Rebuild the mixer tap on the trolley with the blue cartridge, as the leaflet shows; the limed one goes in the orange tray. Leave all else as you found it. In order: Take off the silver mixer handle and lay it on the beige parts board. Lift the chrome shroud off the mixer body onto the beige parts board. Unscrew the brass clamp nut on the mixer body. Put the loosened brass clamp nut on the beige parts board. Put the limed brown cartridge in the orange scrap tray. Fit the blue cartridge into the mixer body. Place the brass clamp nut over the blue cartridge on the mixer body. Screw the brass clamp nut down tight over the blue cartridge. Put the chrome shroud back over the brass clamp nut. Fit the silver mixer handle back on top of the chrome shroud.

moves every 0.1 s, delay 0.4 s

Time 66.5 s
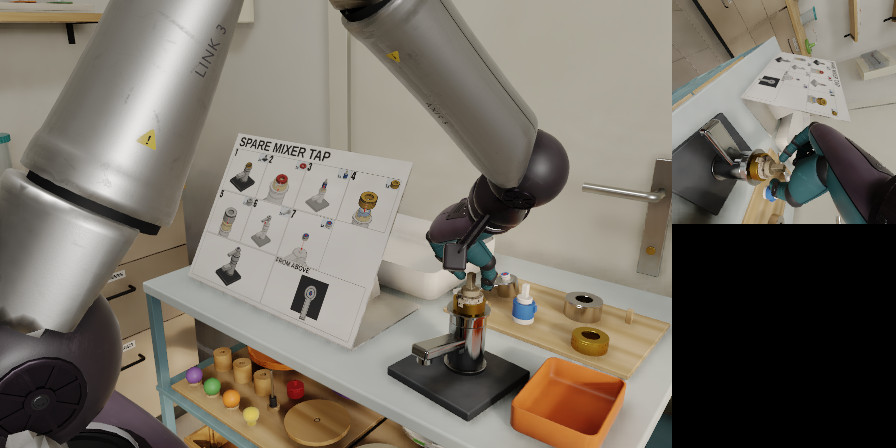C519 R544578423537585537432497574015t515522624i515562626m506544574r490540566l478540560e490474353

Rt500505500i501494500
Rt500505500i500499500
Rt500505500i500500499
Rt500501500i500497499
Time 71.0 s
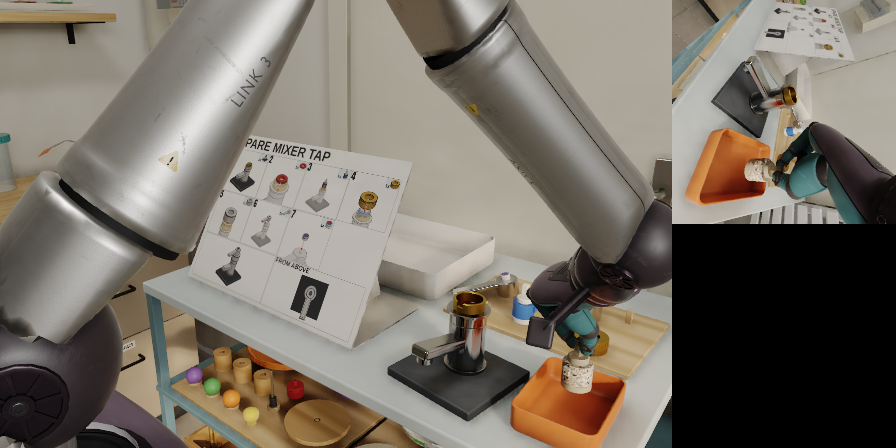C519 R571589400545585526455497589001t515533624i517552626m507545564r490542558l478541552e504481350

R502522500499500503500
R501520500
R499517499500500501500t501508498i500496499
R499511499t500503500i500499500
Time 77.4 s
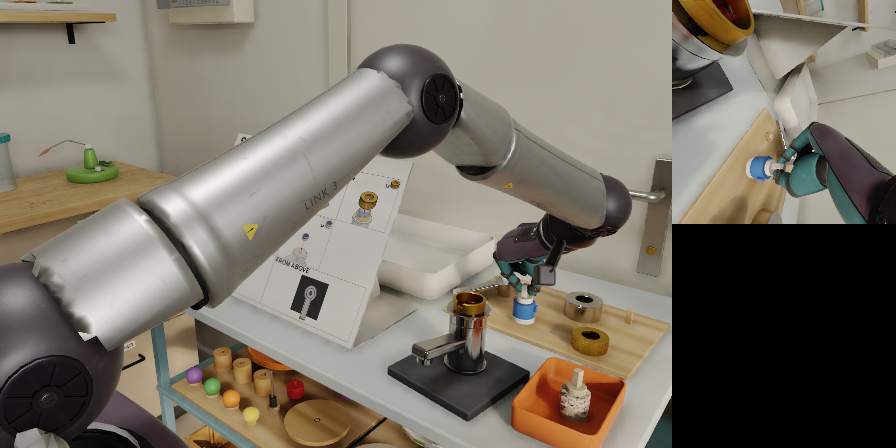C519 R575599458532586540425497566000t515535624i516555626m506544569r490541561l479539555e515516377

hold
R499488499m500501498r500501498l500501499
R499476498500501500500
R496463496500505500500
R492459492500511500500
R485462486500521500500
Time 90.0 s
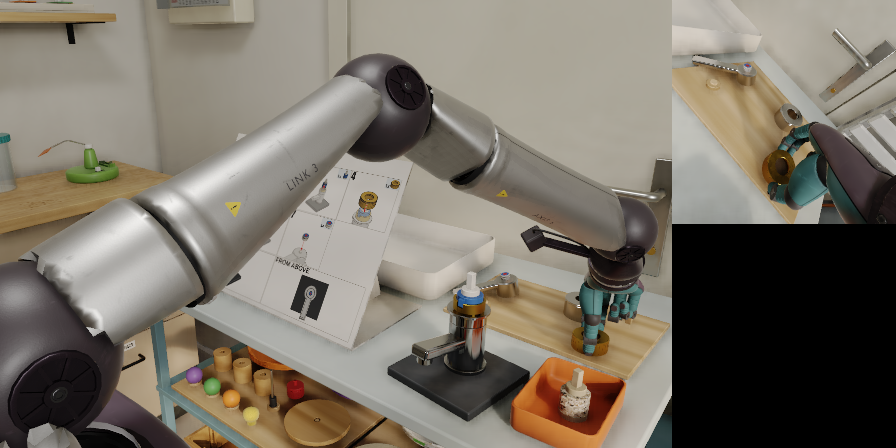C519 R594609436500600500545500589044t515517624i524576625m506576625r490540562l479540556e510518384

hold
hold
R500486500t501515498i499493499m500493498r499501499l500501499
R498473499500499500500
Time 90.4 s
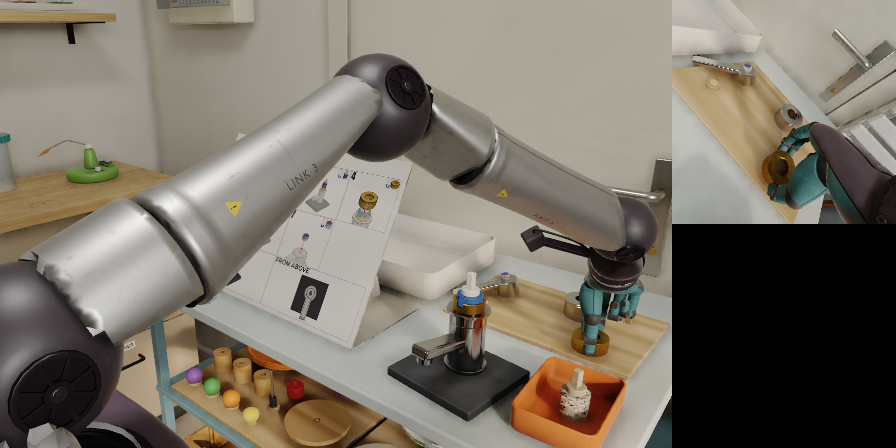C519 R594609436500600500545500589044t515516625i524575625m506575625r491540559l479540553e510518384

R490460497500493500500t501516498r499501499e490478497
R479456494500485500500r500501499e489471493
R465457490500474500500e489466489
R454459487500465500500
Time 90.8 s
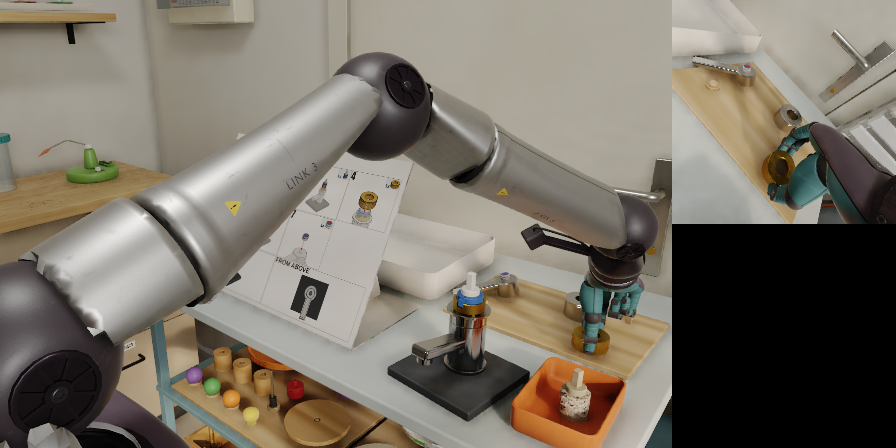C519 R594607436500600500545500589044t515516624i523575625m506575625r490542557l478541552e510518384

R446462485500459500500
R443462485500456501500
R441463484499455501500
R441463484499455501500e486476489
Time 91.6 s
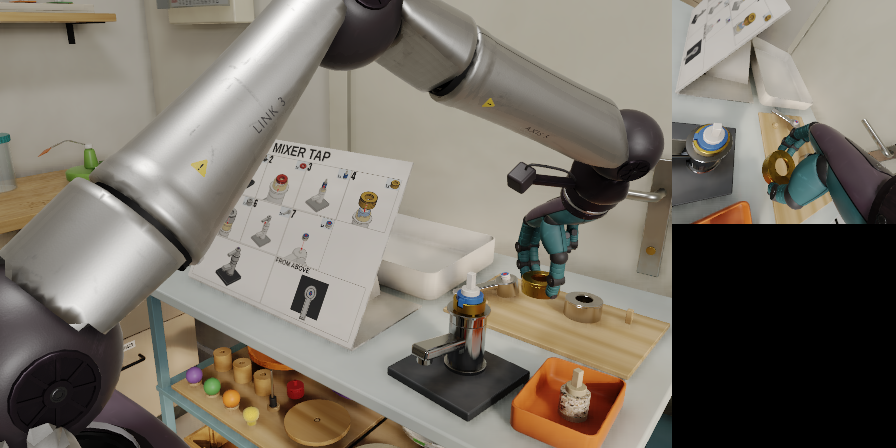C519 R568581430501600500479500598044t515516625i523575625m506575625r490542556l478542551e502497376

R471507491499477502500
R484520495
R494520498
hold
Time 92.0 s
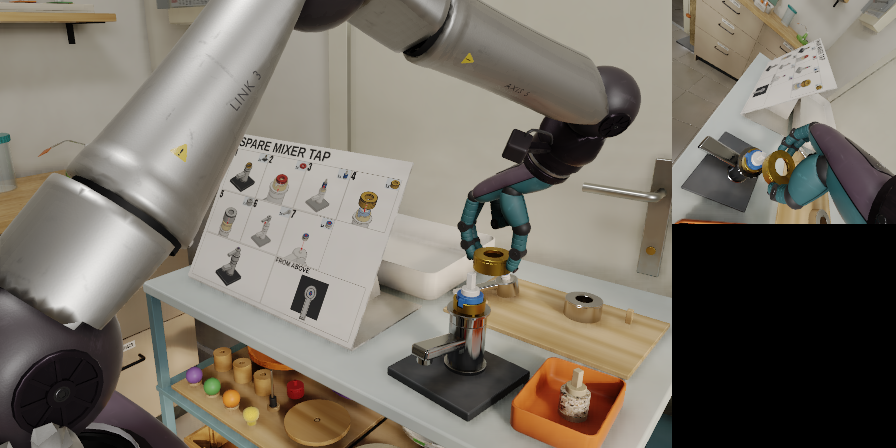C519 R550571425501600500436501577044t515516625i523575625m506575625r490542556l478542551e496489373

hold
hold
hold
R500505499
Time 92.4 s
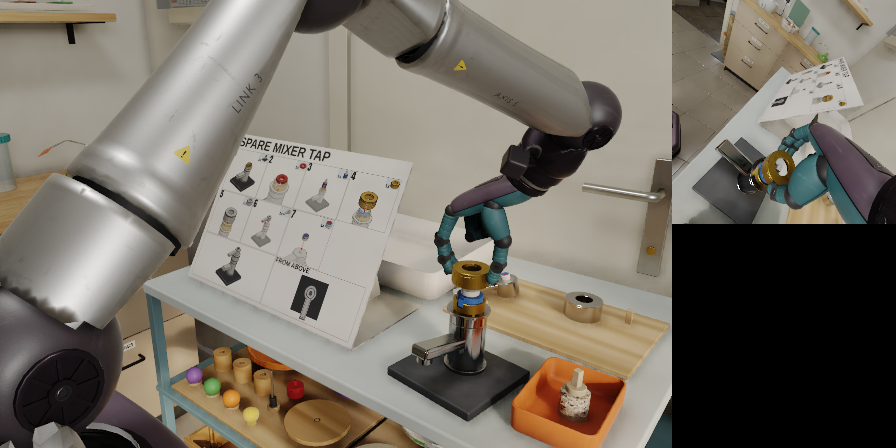C519 R545576423500600499425500566044t515516625i523575625m506575625r490542556l478542551e495489374

R500510498501500499500
R500513498
R499513498
R499512499
R499511499
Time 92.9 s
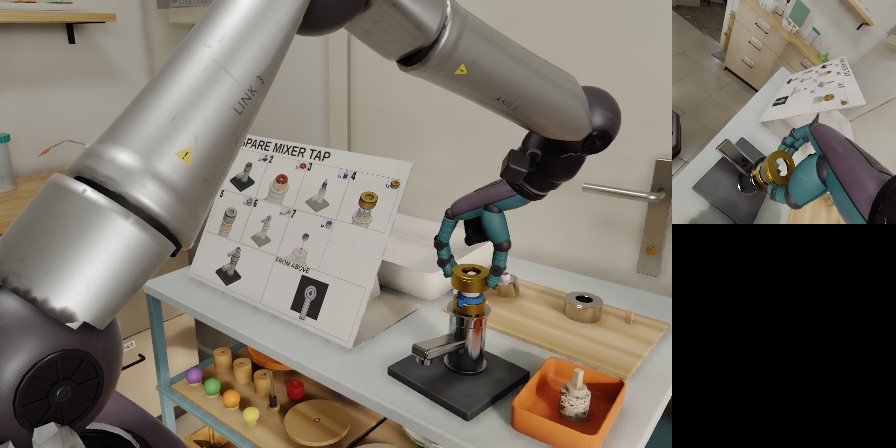C519 R545577423500600499425500566044t515516625i523575625m506575625r490542556l478542551e496490374

R500508499
hold
hold
R500502499500514500500t502517497i500491499m500492498e493494500
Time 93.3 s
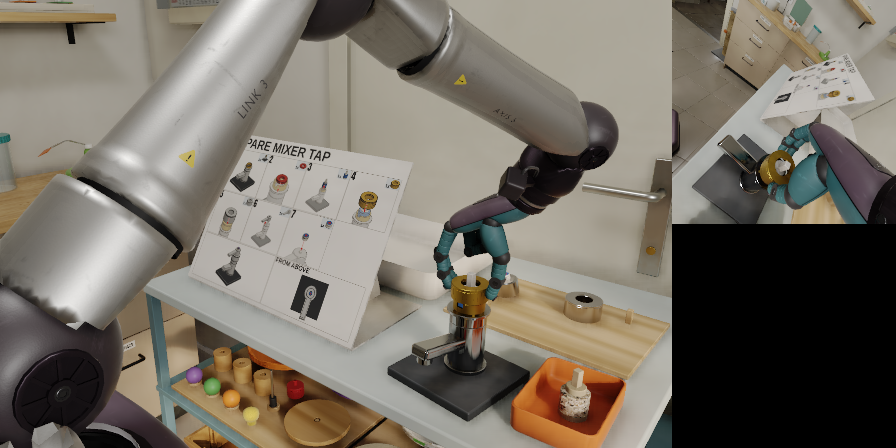C519 R545582423500600500425500566044t515516625i523575625m506575625r490542556l478542551e497491374

R500502499500530500500t502518496m500491498
R499501499500549500500
R499501499500561500500e463470490
R499501499500569500500
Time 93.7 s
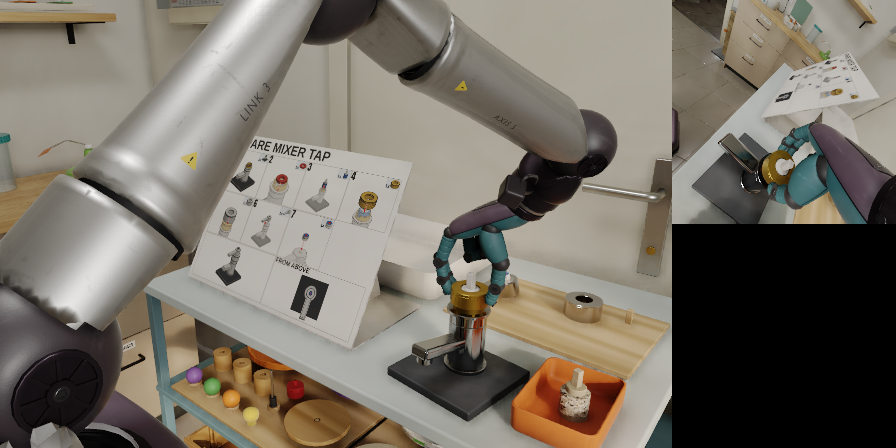C519 R545583423500600500425500566044t515516625i523575625m506575625r490542556l478542551e497491375

R499501499500572500500
R499501498500573500500e448478498
R499501498500571499500
R499501498500565499500t504520497m499493498
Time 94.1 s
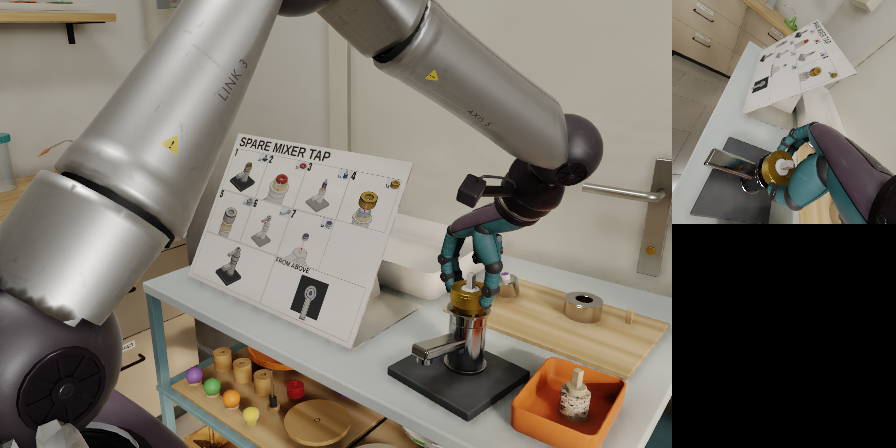C519 R545583424500600500461500592043t515516624i525574626m507575625r490542556l478542551e490484372

R499501498500557499500e440511533
R499502498500551499500
R499501499500549499500
R499501499500549499500e421572565
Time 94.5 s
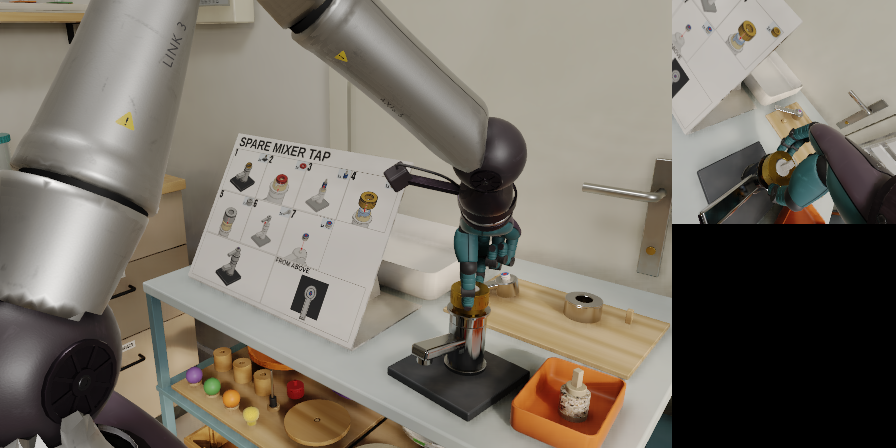C519 R545584424499600500540501592043t514516624i524573626m507574625r490542556l478542551e474477371

R499500500500549499500t502518497i498490498m500491498
R499499500499552498500
R499499500499556499500
R499499500499561499500e485592535
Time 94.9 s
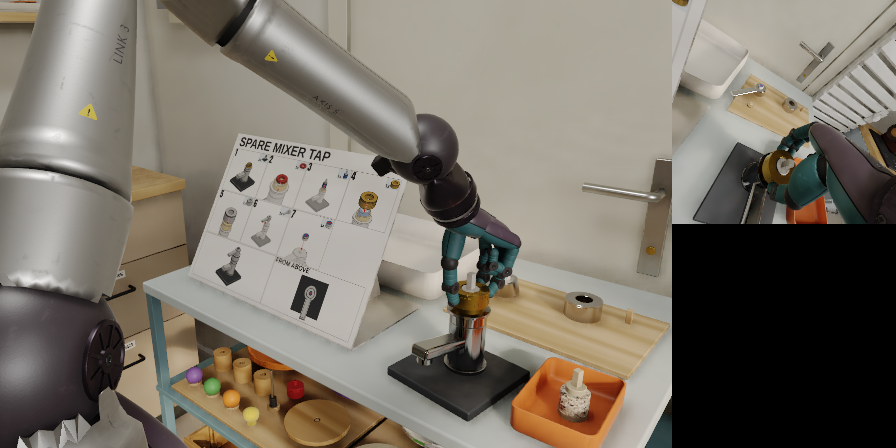C519 R545584423499600500586501551043t516517624i525575626m506575625r490542556l478542551e454483384

R499500499499567499500
R499500499499571499500
R499500499499573499500e551542516
R499500499499570499500
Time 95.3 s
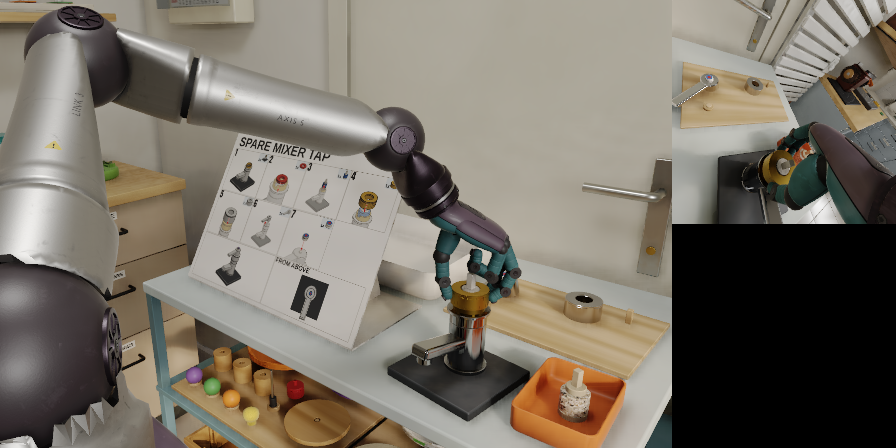C519 R545584423499600501600501496043t516517624i524575626m506575625r490542556l478542551e434511402

R499500499499562500500
R499499499499547500500
R499499499499529501500
hold
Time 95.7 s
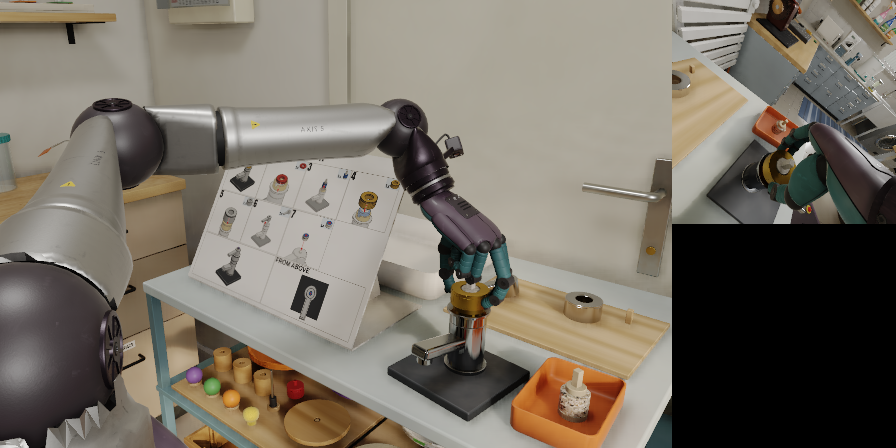C519 R545584423500600501569501427043t515517624i524575626m506576625r490542556l478542551e441532410

hold
hold
hold
R499500499501499500500t501514498i499492499m500493499
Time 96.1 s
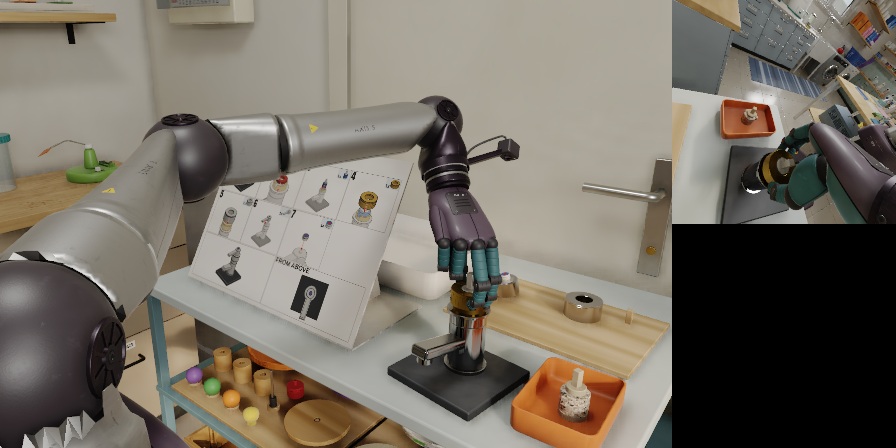C519 R545584423501600500517500402043t516517624i524575626m506576625r490542556l478542551e457536411

R499500499501496500500t500505500i499497500m500497500
R499500499500484500500t500499500i500501500m500501500e481504501
R500500499500470500500t500497500i500503500m500503500
R500500499500453500500t499495500i500504500m500505500
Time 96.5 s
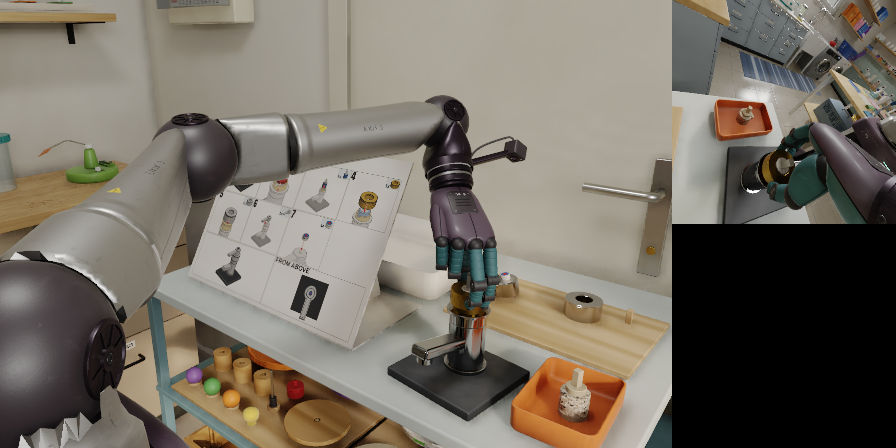C519 R545584423500600500513500401043t516517624i524575626m506576625r490542556l478542551e459535411

R500498499500440499500t499493500i500507500m500508500r500498503l500499503e441489495
R500498498500432499500t499495500m501505500r500498506
R500498498500429499500t499498500i500503500r500498506l501497504
R500498497499430498500r500500503l501499504e466446479
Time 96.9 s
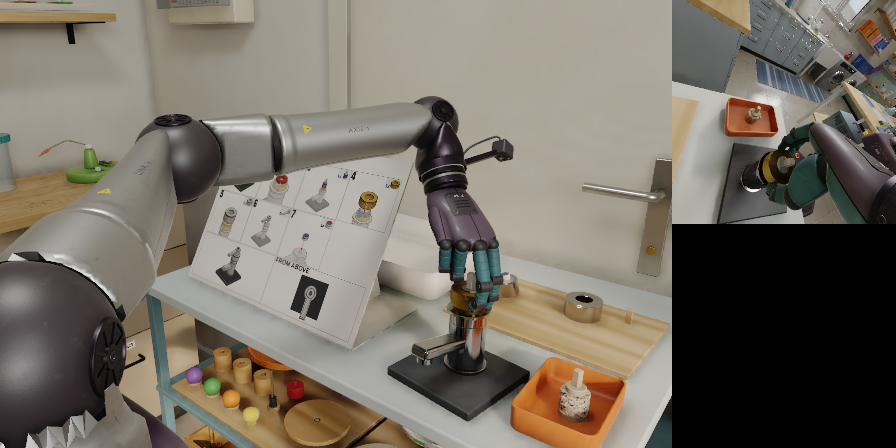C519 R545584424500600501533501406048t517515624i524579626m505578626r490542556l478542551e454536411

R500498497500433498500r500500502l500499504
R500499497500439498500r500500502
R500499497500444498500r500500502l500500502e534409456
R500500497500448498500r500500502
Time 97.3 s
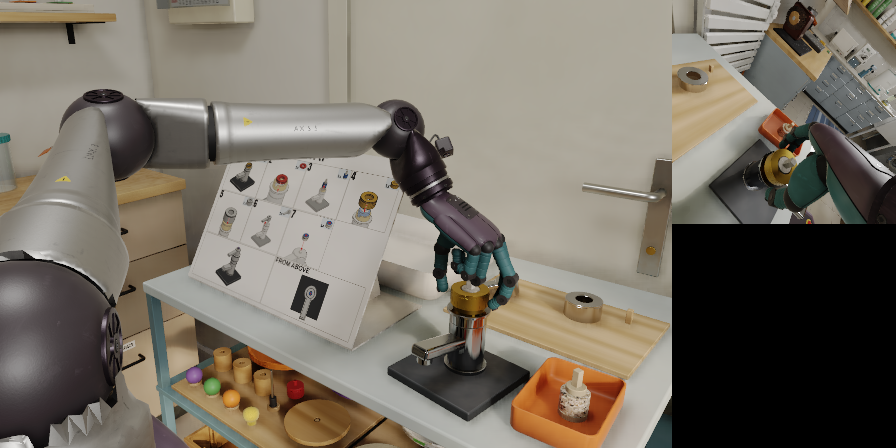C519 R545584424498600501589502454060t516510624i524584626m506584626r490540562l479539555e436528408

R500499497501450498500r500500502l501500501
R499497498501451498500e577432433
R500495499501451498500
R500494500501446499500e565473452
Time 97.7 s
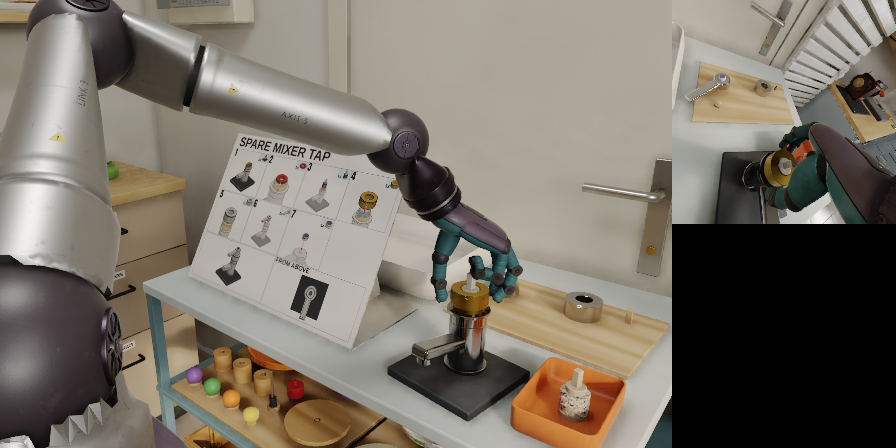C519 R545584424498600500598502522059t515510624i524584626m506584626r490540564l478539559e438502398

R500494500502439499500e560491467
R501495500502433500500e556505482
R501496499503429500500e554516494
R501498498502428500500e553525503
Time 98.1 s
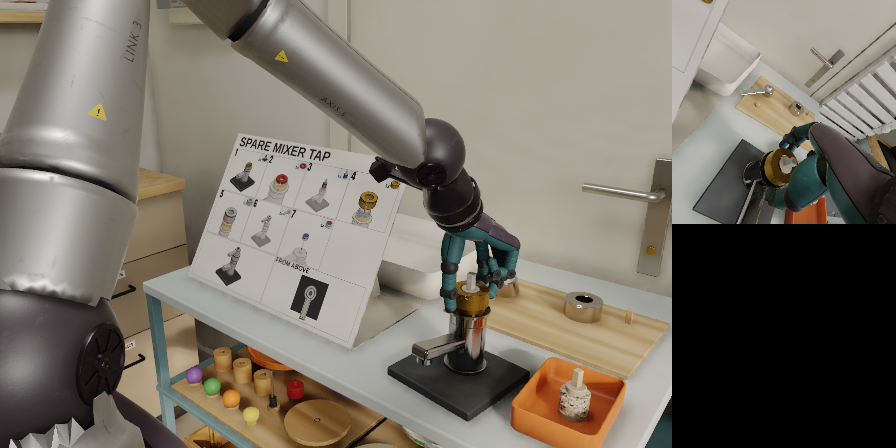C519 R544585423499600498571502570059t515510624i524584626m506584626r490540566l479539559e461479378

R500499497501427501500
R500500496501427501500
R500500496500428501500e543541515
R501500496500434501500e535541517
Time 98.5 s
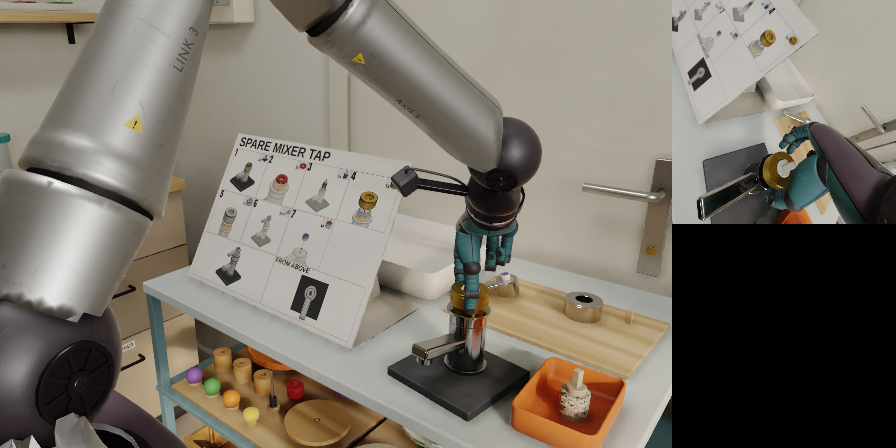C519 R544584424501600499504501600059t515510624i524584626m506584626r490540566l479539559e479478371

R500500496500443501500t500502500i500499500m500497500e526538517
R500500497499460501500t500512500i500489500m500488500e518528512
R500499497499477501500m500488500
Rt500511500i500488500m500489500
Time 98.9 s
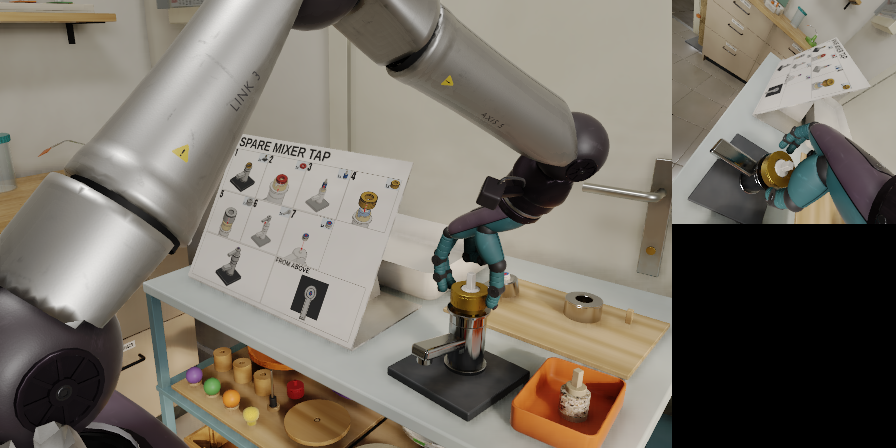C519 R545584424501600500429501571059t515510624i524584626m506584626r490540566l479539559e495488374

R500499499500498501500t499500499i499498499m500498499
R500500499500510500500t500507499i499496499m500496498r500500499l500500499
R500500499500525500500t500515497i499493498m500493497r500500497l500500497
R500499499500542500500t501518497i499491499m500491498e484475489
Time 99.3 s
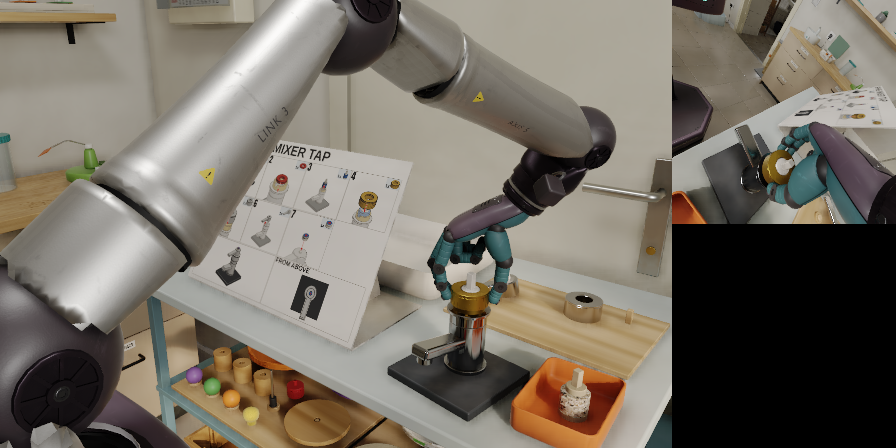C519 R545584423501600500406500534045t516516625i524576626m506576626r490540566l479539559e501498378

R500499499500557500500r500500497l501500497
R499499499500566500500t502518497i498490499m499490498r500500497l501501497
R499499499501571500500i498491498e459462486
R499499499501572499500r500500497l500500498
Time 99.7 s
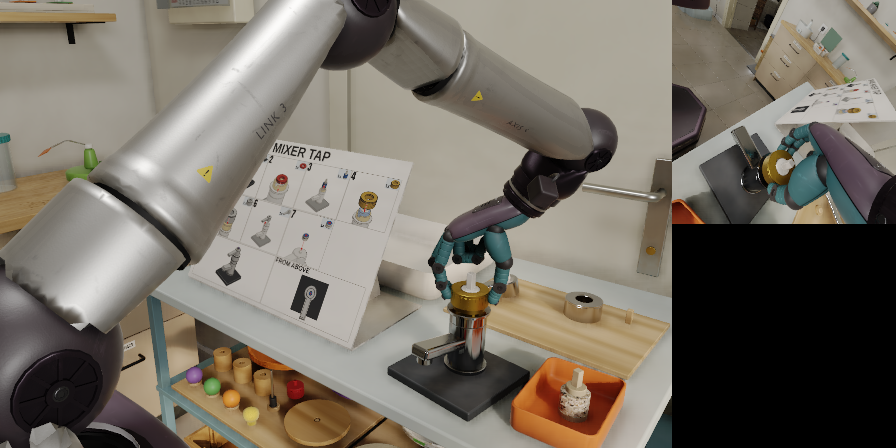C519 R545584423500600500412500547043t515516624i524575625m506575625r490540564l479539558e501497377

R500499499500572499500l500500498
R500499498500572500500r500501497l500500498e449476497
R499499498500571500500
R499499498500565499500
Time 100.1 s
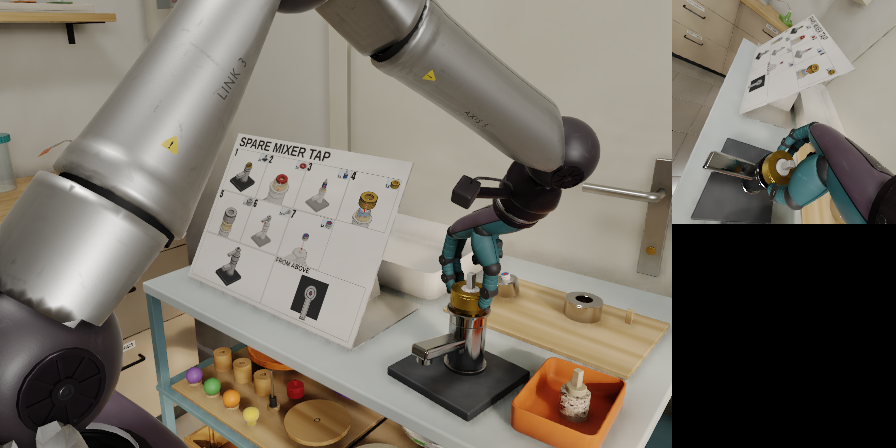C519 R545584424500600500467500594043t515516624i524574626m506574626r490540561l479540554e492485372

R499500498500558499500r499501499l500501499e441508530
R499500499500551499500
R499500499499548499500
R499500499499548499500i499490498m501490497r500501499l500501499
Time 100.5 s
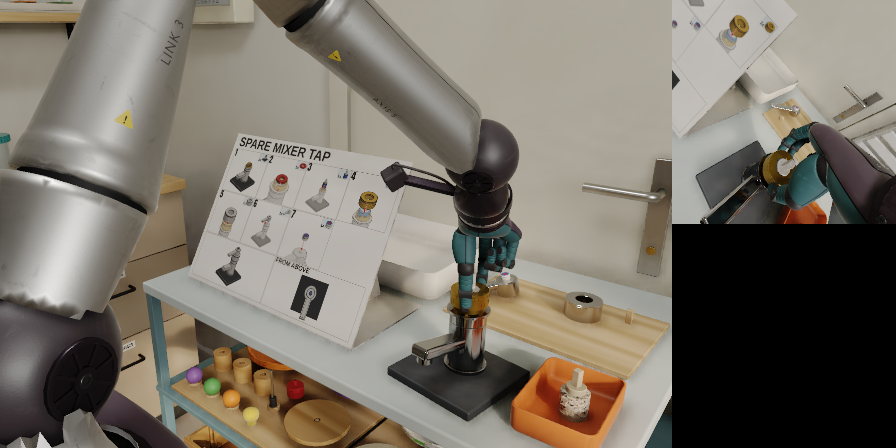C519 R545584423499600500546501589043t515516624i524574625m505574626r490541558l479540552e475477370

R499499500499549499500e423588566
R499499500499552499500
R499499500498555499500
R499499500498559499500
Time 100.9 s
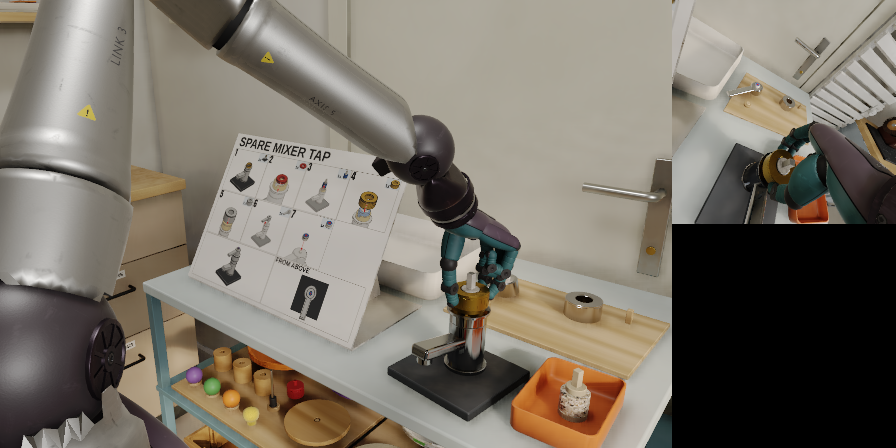C519 R545584423499600501588501547043t516517624i524575625m505575626r490542557l478541551e455482382

R499499500498565499500e506579528
R499499500498569500500
R499500499498572500500e549546517
R499500499498570500500
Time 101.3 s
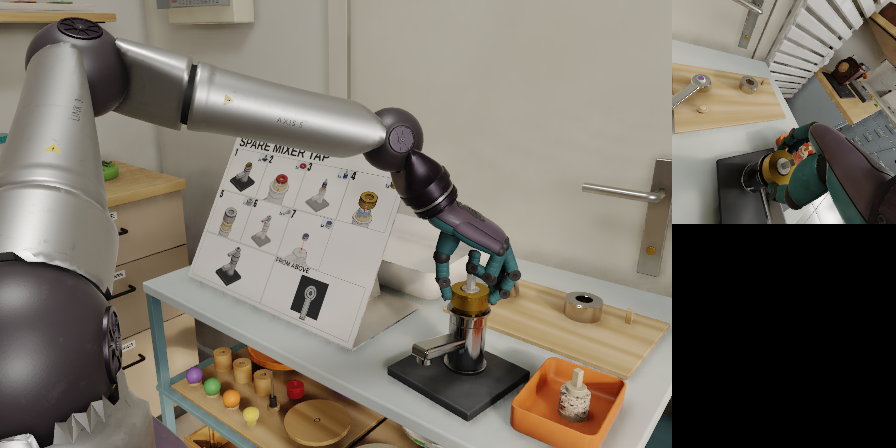C519 R545584423499600502599501489043t515517624i524575625m506575625r490542556l478542551e434510401

R498500499498562500500
R498499499498549501500t505517497r500501500e555510502
R498499499499531501500
hold
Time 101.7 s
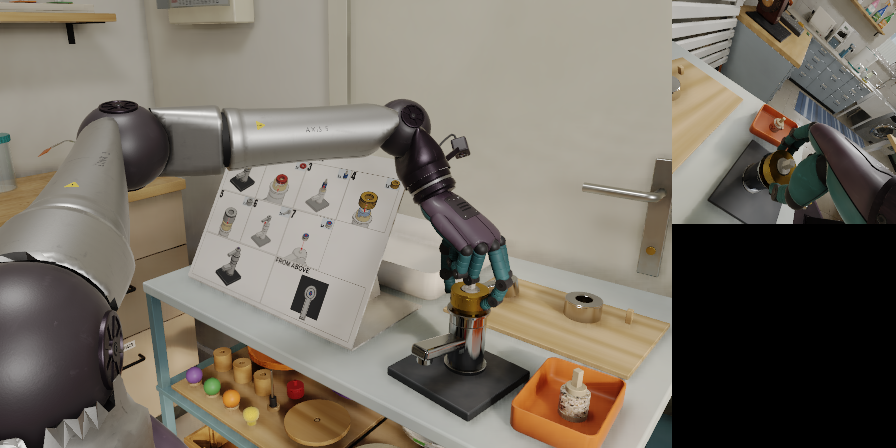C519 R545584423500600502563501422043t513517624i524575625m506575625r490542556l478542551e440532410

R499499499
hold
hold
R499499499499499501500t503516498i498491499
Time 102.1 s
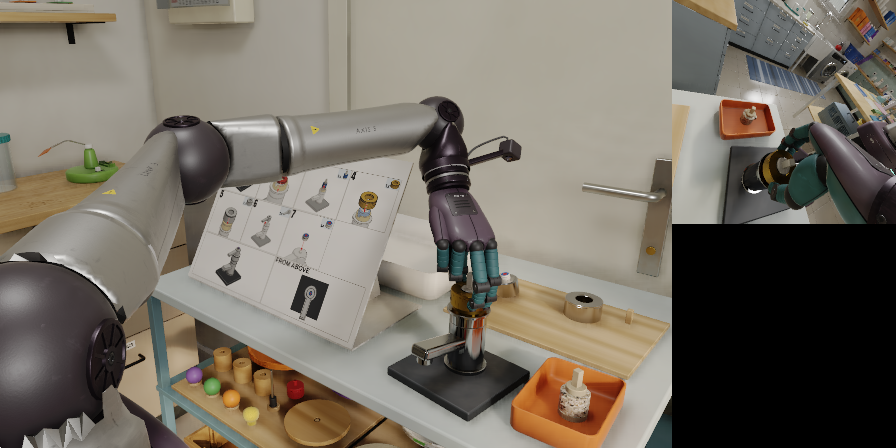C519 R545584423501600501516500401043t515517624i524575625m506575625r490543556l478542551e457536411

R499499499499496501500t501507499i499496500m500496499
R499500499499484501500t500499500i500501500m500501500
R500500499500470501500t500497500i500502500m500503500
R500500500500453500500t500496500i500504500m500505500e452496499
R500499499500440500500t499493500i500507500m500508500r500499502l500499501
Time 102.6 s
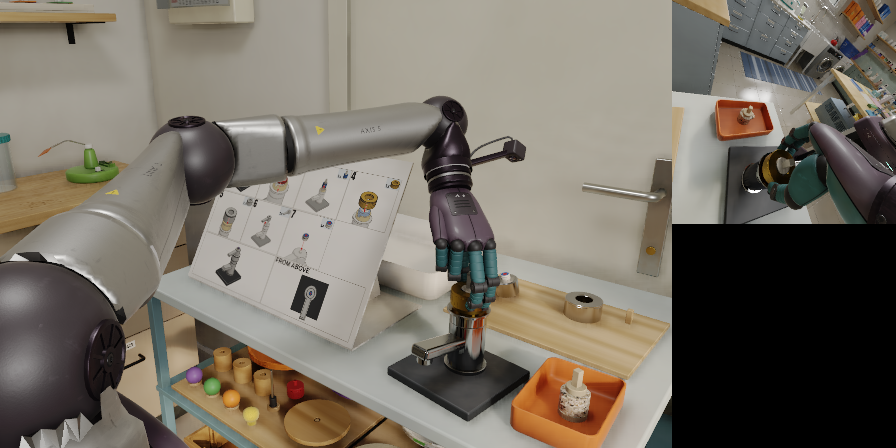C519 R545584423501600501513501401043t515517624i524575625m506575625r490543556l478542551e458536411

R499499499499432500500t499495500i500507500r500500504l501498505
R499498498499429499500i500504500m500503500r500499504l500499504e450462484
R499499497499430498500r500498506l501498504
R499499497499433498500i500499500r500498505l500499504
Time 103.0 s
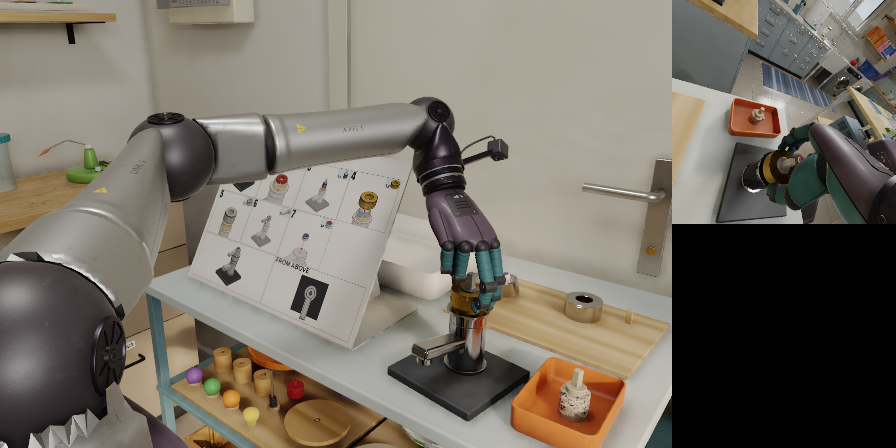C519 R545584424500600501540501408049t516514624i524578626m506579626r490543556l478542551e450535411

R499500497499438498500r500499504l501500504e512415465
R499500497500443499500
R500500497500447499500r500500502
R500499498500450499500r500500501l500500501e572417436
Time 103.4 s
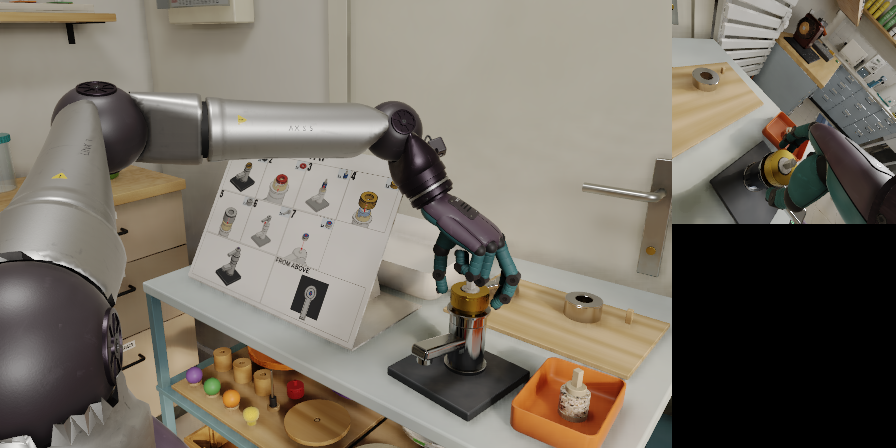C519 R545584424499600501593502463060t515509624i524584626m506585626r490541561l478540555e434524407

R499497499501451498500e576435434
R499496500501451499500
R500495501502446499500
R500495501502439499500
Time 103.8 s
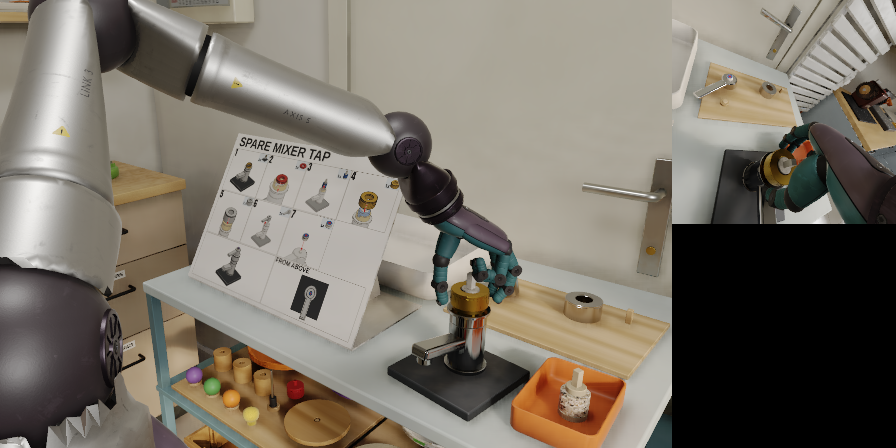C519 R545585423498600500596502529060t515509624i524584626m506584626r490540565l479539559e443494393

R501495501502433499500e556505481
R501496500502429500500e552517495
R500498499502427501500e551526504
R500499497501427501500
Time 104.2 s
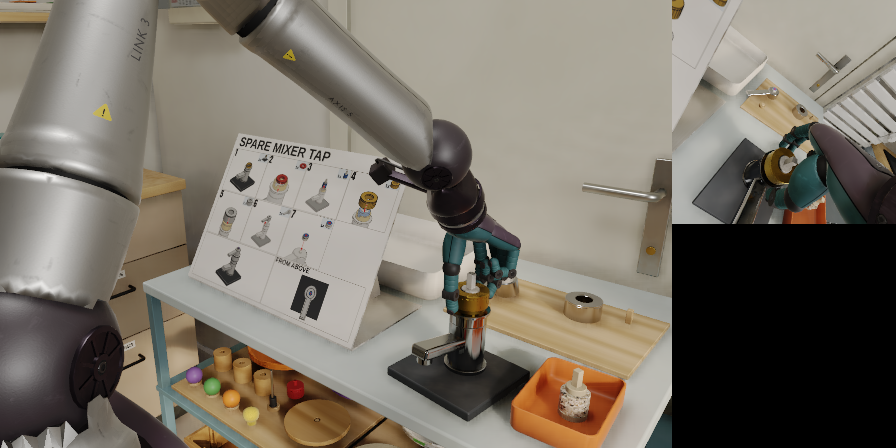C519 R544585423499600498565502576060t515509624i524584626m506584626r490540566l479539560e467477374

R500499496501427502500
R500500496500427502500e543542516
R500500496500434502500e535542518
R500500497499443501500t500502500i500498500m500497500
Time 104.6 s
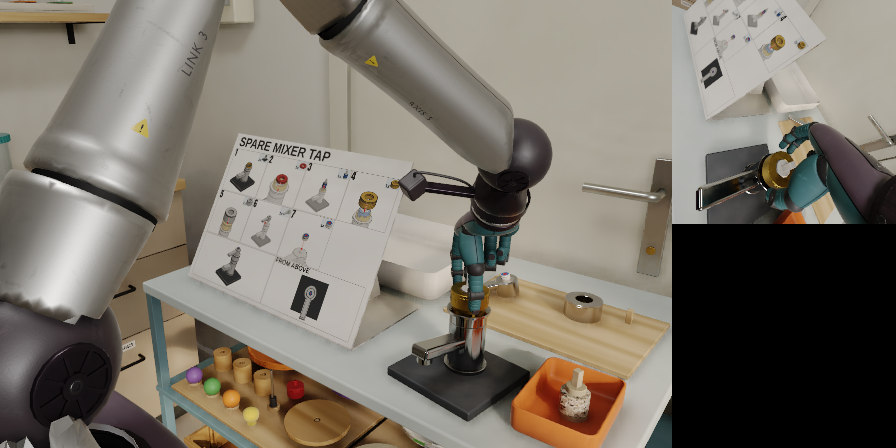C519 R545584424501600499493501600060t515509624i524584626m506584626r490540566l479539560e484480370

R500500497499460501500t500512500i500488500m500488500
R500499497499476501500m500488500
Rt500511500i499489500m500489500
R499500498500498500500t500501499i499498499m500499499
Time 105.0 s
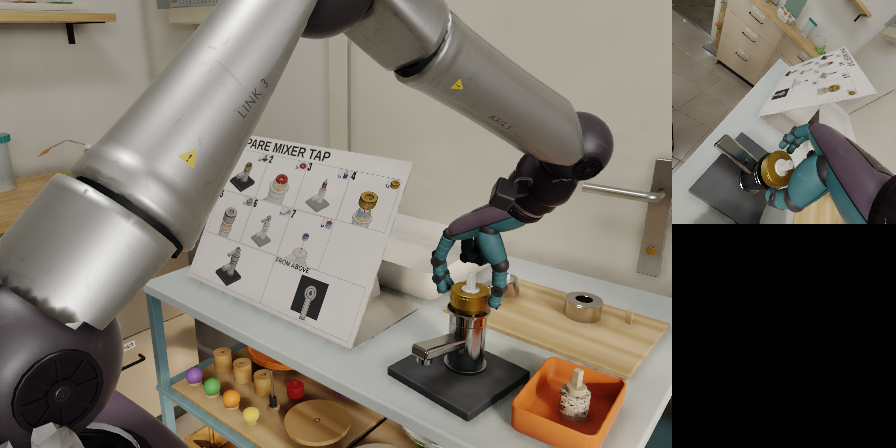C519 R545584424501600501423501564060t515509624i524584626m506584626r490540566l479539560e498492375

R500500498500511500500t501508499i499495499m500496498r500500499l500500499
R500500499500525500500t501515497i499492498m500493497r500500497l500500497
R500499499500542500500t502518497i499491499m500492498l501500497
R500499499500557500500t502519497i499490498m500491498r500500497e476467486
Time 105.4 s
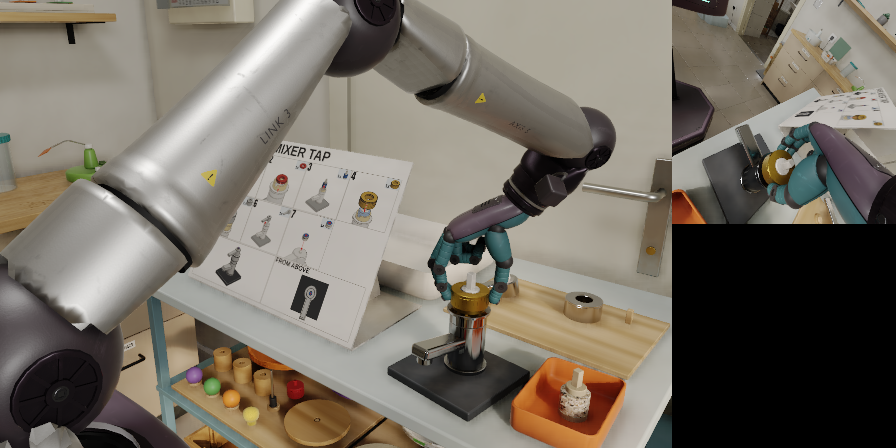C519 R545584423500600500405500532045t515516625i524575626m506575626r490540566l479539560e502498378

R499499499500566500500t502518497r500500497l501501498
R499499499501571500500i499490498l500500498
R499499499501572500500r500500497l500500498e455465489
R499499499501573500500t503518497r500500497l500500498
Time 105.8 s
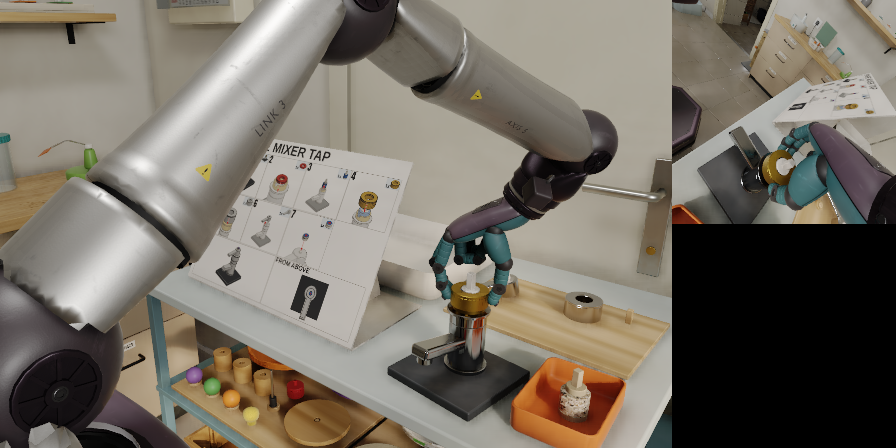C519 R545584423500600500415500553044t514516624i524575626m506575625r490540564l479539557e500494375

R499499499500571500500
R499499498500568499500r500501497l500501498
R499500498500563499500e447494514
R498500498500556499500
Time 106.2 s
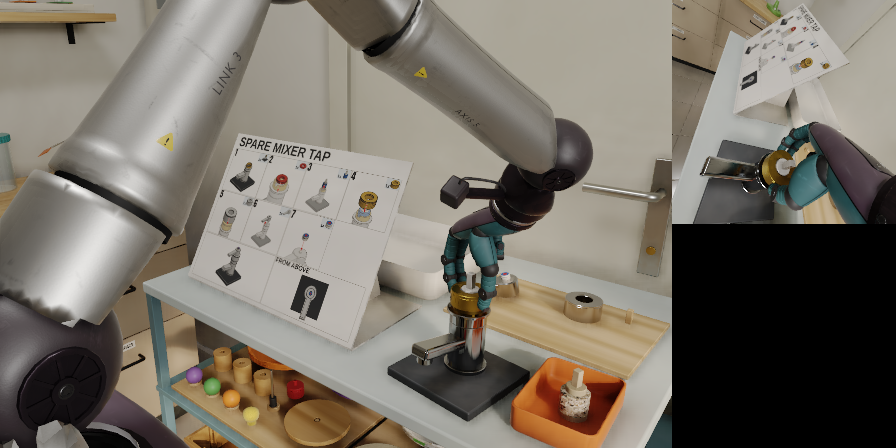C519 R545584424500600500476500597043t514516624i524574625m506574625r490540561l479540555e489482370

R498500499500551499500r499501499l500501499
R498500499500548499500
R499500500499548499500e418566569
R499499500499549499500i498489498m500490497r500502499
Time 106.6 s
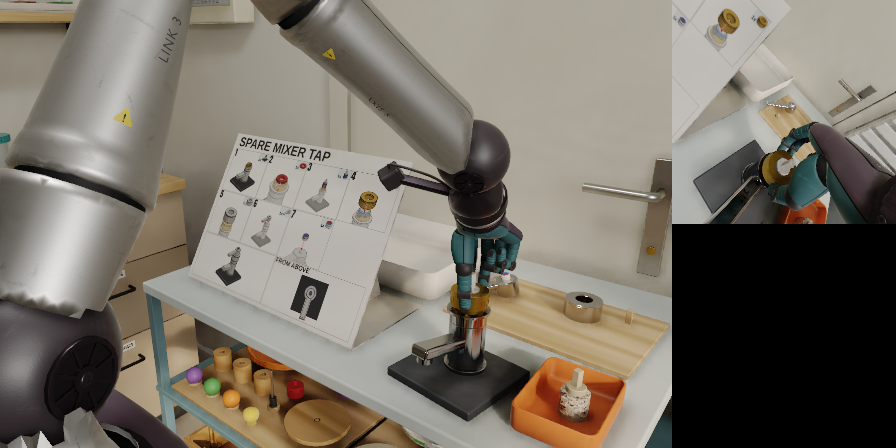C519 R545584423499600500552500586043t514516624i524575625m506575625r490541557l479541552e473476370

R498499501499551499500
R498499501499555499500
R499499501499559499500e476596539
R499499500499564499500
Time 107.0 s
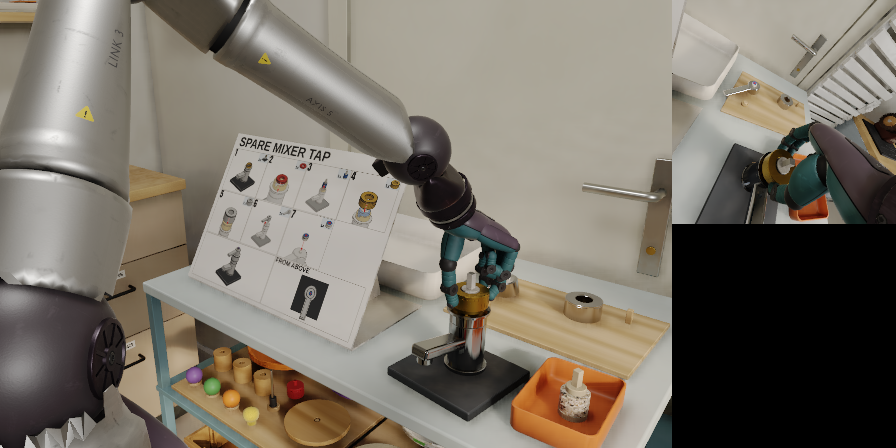C519 R545584423499600501590501543043t515517624i524575625m506575625r490542556l478542551e451485386

R499499500499569499500
R499500500499572500500e546549518
R499500500498571500500
R499500499498564500500
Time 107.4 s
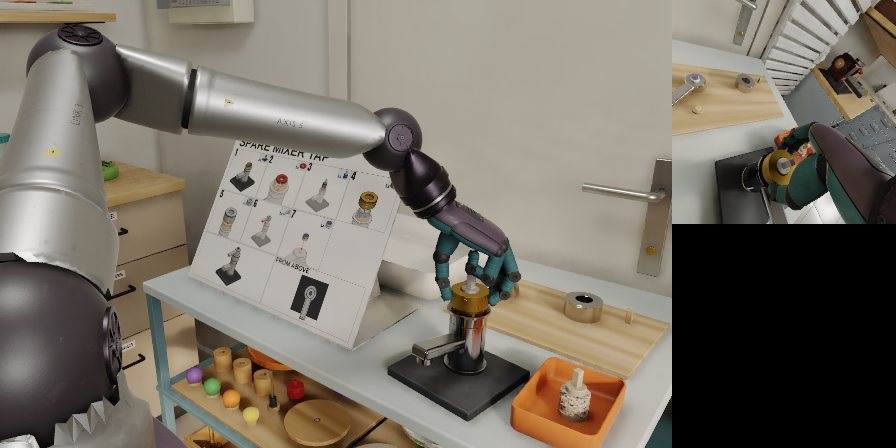C519 R545584423499600501599501484043t514517624i524575625m506575625r490543556l478542551e433515404

R499499499498552501500
R499499499499534501500
Rt505518497
R499499499500507501500
